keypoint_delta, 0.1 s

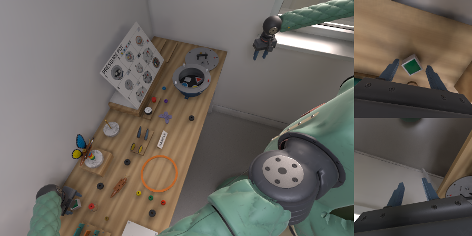R 446 894 923, 0 100 0, -98 0 -19, 47. L -532 1044 149, 0 100 0, 33 0 95, 70. Base. Camera 1073, -4 86 50, 100 4 0

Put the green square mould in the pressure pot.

R500500500 L500505500501500500501500500 B500500500
